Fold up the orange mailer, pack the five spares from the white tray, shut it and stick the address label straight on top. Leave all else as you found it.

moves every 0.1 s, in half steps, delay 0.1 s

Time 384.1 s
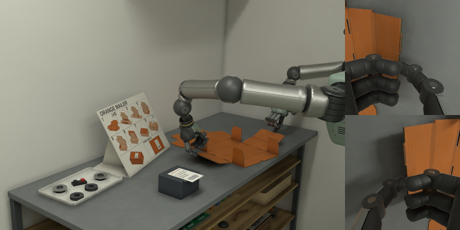C516 R633669781472593477428464441000t500500645i523511608m500511608r477511608e724583780 L526666693528593523428536441000t500500645i523489609m500489608r477489609e550580617

R478458478507500492500t500501499 L525464519493500510500t500499499
R467446471510500489500 L536450526490500511500t500498499e509458524
R459442464513500487500e430452490 L543444535489500513500e514448534
R451444457513500487500t500502499e418438482 L550444541489502513500e519442544
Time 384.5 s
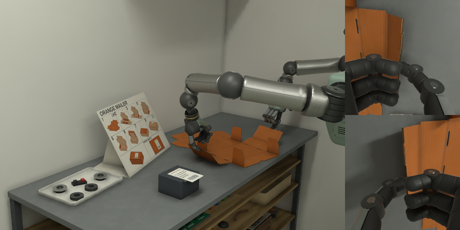C516 R629661777478596482426471439000t500499645i523511608m500511608r477511608e717578780 L531659696522596518426529439000t500501645i523489609m500489608r477489609e551575619

R448450454511500485500e409428471 L554450542489502513500t500498499e522446555
R446462453511500485500e403434462 L557462546489500515500t500498499e525456560
R450474454511500487500e408450460 L554476542489500513500t500498499e528462562
R469486471507500492500e442472473 L534486526493500508500e519474544
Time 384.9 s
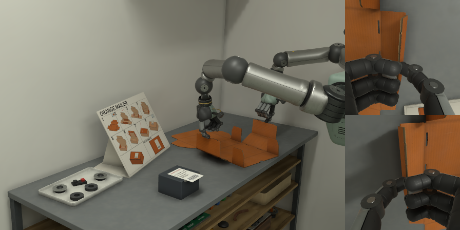C516 R617651768488599490424485437000t500500645i523511608m500511608r477511608e698564774 L542649705511599510423515437000t500500645i523489609m500489608r477489609e555563628

R491494489 L514494509e508492520
Lt500498500
hold
R501498498
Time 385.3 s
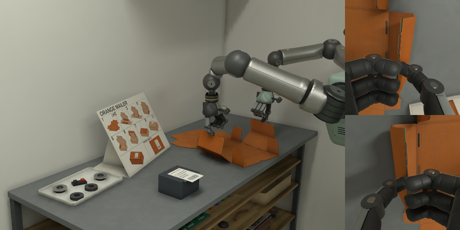C516 R614650764492599493423490437000t500500645i523511608m500511608r477511608e691560770 L546648709508599507423510437000t500500645i523489609m500489608r477489609e558559633

R485502487503500497500 L515500513497500501500
R466504470506502494500e438492472 L534504532494502506500
R462516467506502494500e436494469 L537516535496502507500
R474530477e456508481 L528530524
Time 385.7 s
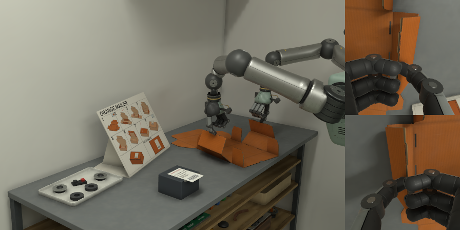C516 R610650762495600495422493437000t500500645i523511608m500511608r477511608e686559768 L549648712506600504423507437000t500499645i523489609m500489608r477489609e559559637

R490546491496500505500 L510546507503500497500
R507558504492500512500 L497558495507500490500
R514558509489500515500t500501500 L493558489511500487500t500500499
R509546505486500517500 L496546492514500483500
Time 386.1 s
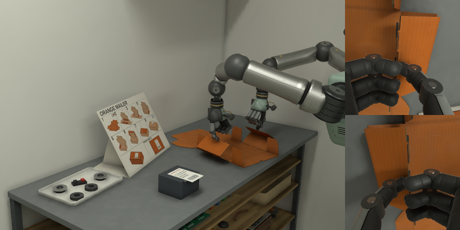C516 R607660759492599494422490438000t500500645i523511608m500511608r477511608e683564768 L552658715508599506423510438000t500499645i523489609m500489608r477489609e558565639

R507532504486500518500 L496532492516500482500
R508524507486500518500t500500501 L493526489516500484500
R509516505491500514500 L494516492510500489500t500502501
R506506502t500499501
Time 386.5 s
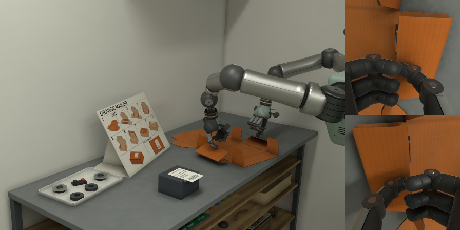C516 R608668760480596483425474440000t500502644i523511608m500511608r477511608e694573775 L550666713520596517425526440000t500498644i523489609m500489608r477489609e553573631

L501500498
Rt500498501 Lt500502502
Lt500503502
Rt500497501
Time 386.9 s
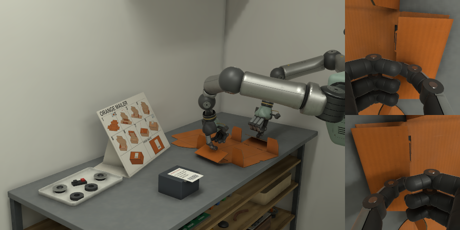C516 R609668761477596482425471440000t500502645i523511608m500511608r477511608e696574776 L550666713523596518425529440000t500499644i523489609m500489608r477489609e553574630

hold
R508488502497500501500t500497501 L497488495501500498500
R516470509t500497501 L487472487503500497500
R526446517497500503500e535474503 L475450481503500497500t500502501
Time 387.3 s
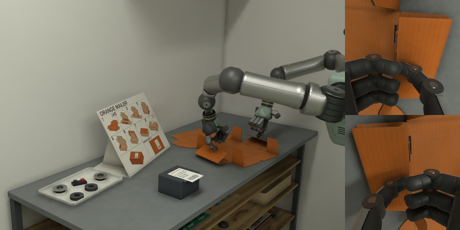C516 R609668761477595482425470440000t500501645i523511608m500511608r477511608e697574776 L549666713523596518425529440000t500500645i523489609m500489608r477489609e553574629

R533424521496500507500e549468503 L464432474504500495500
R519418512496500507500e540470500 L454428481506500496500
R492428491494500506500e508476494 L439436493509500497500
R460456466494500504500t500501500e473486491 L433458518511500497500t500499499
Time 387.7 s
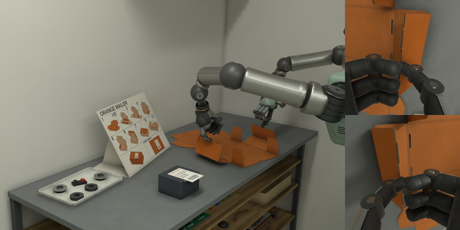C516 R614653765473594479427466441000t500498646i523511608m500511608r477511608e707567777 L541653708526594522427534441000t500501646i523489609m500489608r477489609e553568624

R435488448496500505500e442502490 L434486548514500502500
R425518440497500503500e427512487 L441504571517502506500
R427536441497500503500t500501499 L449512580519502506500t500499500
R431546440 L466514586519500506500
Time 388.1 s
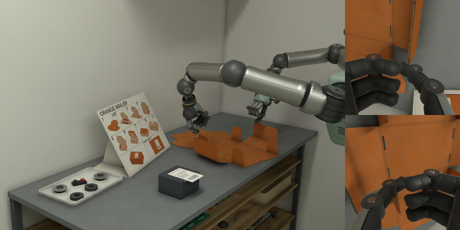C516 R602649755470592476428461442000t500499646i523511608m500511608r477511608e698566774 L527648718526591531426540446000t500500645i523489609m500489608r477489609e555569634

R436552444499500504500 L493518588515500505500
R437556446499500504500 L513522590511500504500
R436558446499500504500 L527524593510500503500
R441556449 L531530586510500503500e537542569
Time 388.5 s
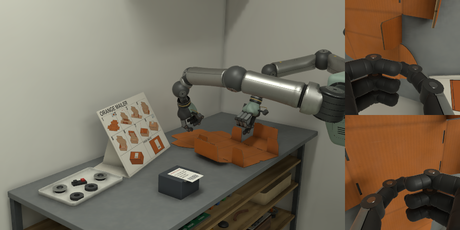C516 R586661743468591474429459443000t500500645i523511608m500511608r477511608e681574770 L523652738524588541425544451000t500500645i523489609m500489608r477489609e561577651

R448556454499500504500 L531536573508500502500e537544560
R461554464 L527546547506500502500e528548543
R479548481 L520554515
R490540491 L513554494
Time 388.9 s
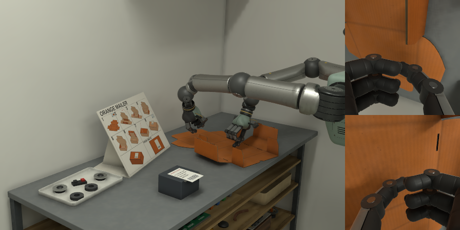C516 R574674733467591473429458443000t500500645i523511608m500511608r477511608e669583764 L529661754524586545424545454000t500500645i523489609m500489608r477489609e568586663

R496538494e485524493 L510546489
R501528498e490512493 L507532490
Re493508496 L509518492
Rt500495503
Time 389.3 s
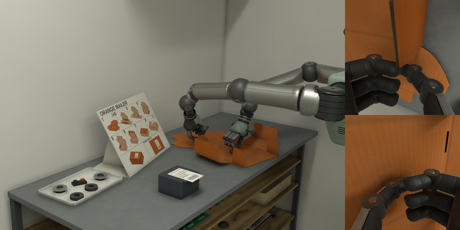C516 R573680732466590474430457443000t500505641i523511608m500511608r477511608e666587762 L530669754523586546424546454000t500500645i523489607m500489608r477489609e567590662

Rt500493504 Li500500502
R500512500t500491506
Rt500489506 L507510490502498501500i500500503
Rt500488507 L516504484503496499500i500499505
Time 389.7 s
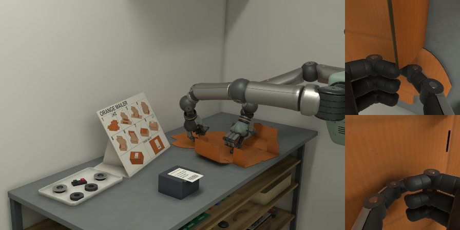C516 R573681732467590474429457443000t500507641i523511608m500511608r477511608e666587762 L531670754523586545424545454000t500500645i523489605m500489608r477489609e567591663

L518498476504496499500i500499506
Rt500487507 L519496475506498502500i500499507
Rt500486507 L518496470508500502500
Rt500485508 L518494470510500503500i500500507
